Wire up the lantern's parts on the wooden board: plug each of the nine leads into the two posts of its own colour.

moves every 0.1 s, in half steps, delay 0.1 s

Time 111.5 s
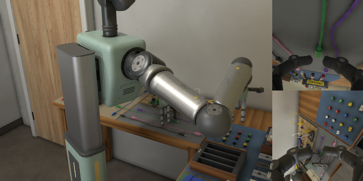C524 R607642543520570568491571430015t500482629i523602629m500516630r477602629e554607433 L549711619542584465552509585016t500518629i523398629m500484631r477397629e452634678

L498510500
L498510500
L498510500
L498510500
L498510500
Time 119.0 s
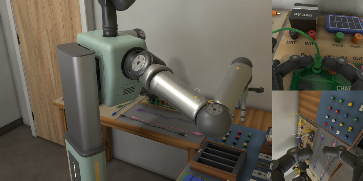C524 R607642543520570568491571430015t500482629i523602629m500516630r477602629e554606433 L530701682543553573585503448015t500517629i523420644m500485631r477420644e497600668

L496500499t500494500m500505500e493504507
L496504499m500505500e486510511
Lt500500499m500501500e484512513
L496510499t500495496i500501501m500511493r500501500
L495520497t500487491i500506505m500522484r500504503e491520506
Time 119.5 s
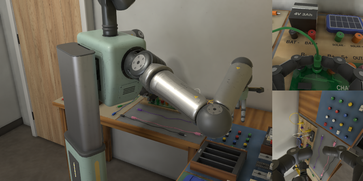C524 R607642543520570568491571430015t500482629i523602629m500516630r477602629e554607433 L530702682543553573585503448009t500514629i523398630m500488631r477398629e494602670

L495522495t500481487m500529476r500506505e489524506
L491524496t500482488i500506505m500528479r500506505e489524506
L493522497i500506505r500506505e494518503
Li500507505m500528478r500507505e498512500
Lt500482487i500507505r500507504
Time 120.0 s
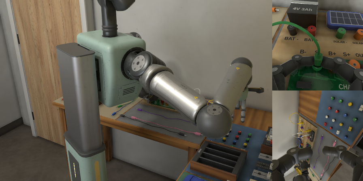C524 R607642543520570568491571430015t500482629i523602629m500516630r477602629e554606433 L530705681544553573585502447007t500513628i523406636m500489629r477406636e491606672

Li500504503r500507504
Li500504502r500507504
L493510497t500489493i500501501m500518489r500502501
L496502501t500499500i500499499m500503500r500497499e495502505
L498498500t500501500i500497498m500501500r500497498e491500508
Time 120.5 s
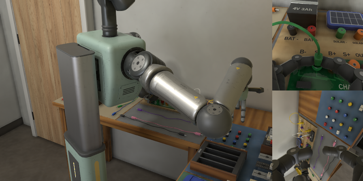C524 R607642543520570568491571430015t500482629i523602629m500516630r477602629e554606433 L530705681543553573585503447007t500513628i523412641m500489630r477414641e491605673

L498498500500500500500t500501500m500499500r500497498e493502507
L495496497t500501500e493506505
L493492485498502500500t500501500m500499500e459526520
L490482479494504503500t500503499m500498499e426526538
L487470474486510513500t500502500e442462539
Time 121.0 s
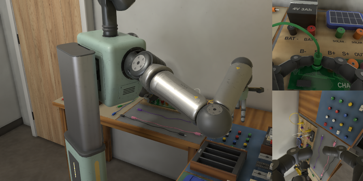C524 R607642543520570568491571430015t500482629i523602629m500516630r477602629e554607433 L529704679543555571585503447011t500515628i523410639m500486631r477410639e481610678

L489460463473520521500i500496498m500498500r500496498e452392537
L497454450463528531500i500492494r500492495e428386540
L501450441456534537500t500501501i500492494r500491493e397426539
L505442438452536537500i500493494e411444524
L500446443455534535500i500493494e447452512
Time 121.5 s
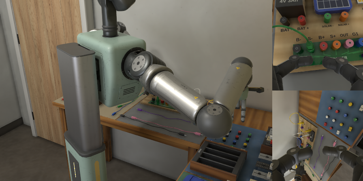C524 R607642543520570568491571430015t500482629i523602629m500516630r477602629e554607433 L528693667537583542570505429015t500517628i523404635m500485630r477403634e461588687

L499450460473520519500i500496497r500494494e480458502
L494450477485502505500i500496496r500493494
L482434499481486497500i500497497
L471416520472476493500r500496496
L462414537466468490500
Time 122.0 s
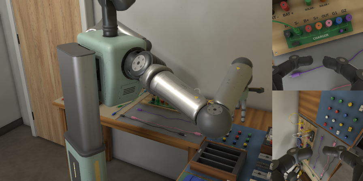C524 R607642543520570568491571430015t500482629i523602629m500516630r477602629e554606433 L526678660531593519566493425015t500518629i523398630m500485630r477398630e446579688

L460420548465464488500
L461424554468462481500
L461426554471464475500
L460428550472466467500
L460432546472470460500
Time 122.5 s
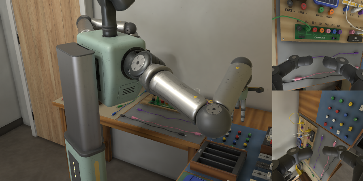C524 R607642543520570568491571430015t500482629i523602629m500516630r477602629e554606433 L516656673544590503582461458015t500518629i523398629m500485630r477397629e408586683

L463440543474476458500
L470450536479484463500
L478464526487490472500e441548454
L488478514493496483500e469530473
L497490505497498492500
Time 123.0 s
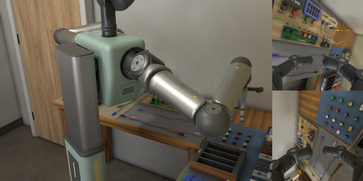C524 R607642543520571568491570430015t500482629i523602629m500516630r477602629e554606433 L509643682570571496570431481015t500518629i523398629m500485630r477397629e385599669

hold
L498500498
hold
hold
hold
L500500498
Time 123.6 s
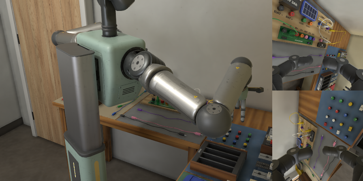C524 R607642543520571568491570430015t500482629i523602629m500516630r477602629e554606433 L509642683571570496569429483015t500518629i523398629m500485630r477397629e385599669

hold
hold
L500498498
B499505505
B497515517
B493529532
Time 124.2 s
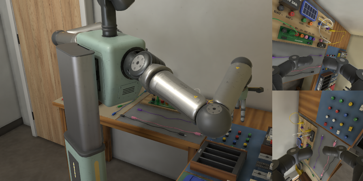C524 R607642545519570568491571430015t500482629i523602629m500516630r477602629e554606437 L507642684571570497569430483015t500518629i523398629m500485630r477397629e381599669

B490541545
B487551555
B486556561
B485559564
B484558565
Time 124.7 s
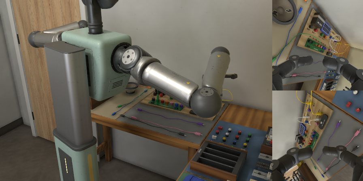C524 R582641591506571571506570429015t500482629i523602629m500516630r477602629e552606476 L458643707570570511571429497015t500518629i523398629m500485630r477397629e334599667

B486552559
B488544551
B491535540
B494524527
B498510511
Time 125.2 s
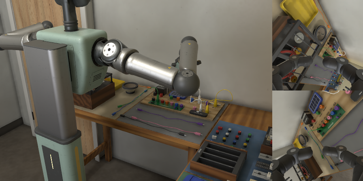C524 R550641629492571570519570431015t500482629i523602629m500516630r477602629e544606507 L405642719567570524570429511015t500518629i523398629m500485630r477397629e296599658

hold
hold
R490508502494498499500 B500501501
R466514514486498499500e527440528
R440526527475494498500e543410557
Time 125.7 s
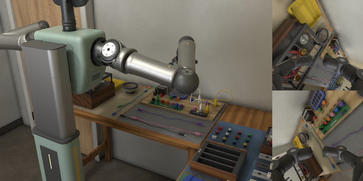C524 R548643631491573568520568430015t500482629i523602629m500516630r477602629e547600511 L404642719566570525570430511015t500518629i523398629m500485630r477397629e295599657

R425542536465492498500e557392599
R426550540461490497500
R420556543459488499500
R420554543463488499500
R414554540465486500500
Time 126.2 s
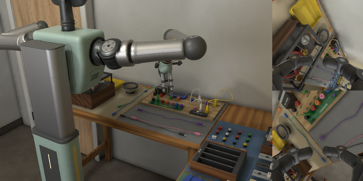C524 R528657641487591539528541413015t500482629i523602629m500516630r477602629e558574548 L403642720567570525570430512015t500518629i523398629m500485630r477397629e295599657

R414554540467484500500
R414554542470484501500e472478668
R414558542472484505500e461494655
R416558540475486507500e454510638
R414560540475486511500
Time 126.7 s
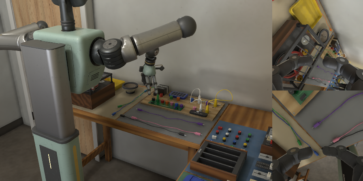C524 R504673652482598508540515410015t500482629i523602629m500516630r477602629e550570592 L403642720567570525570429512015t500518629i523398629m500485630r477397629e295599657

R418558541476484513500
R420556541476484515500
R418558539475486517500
R422560539473488519500
R427564536471490520500
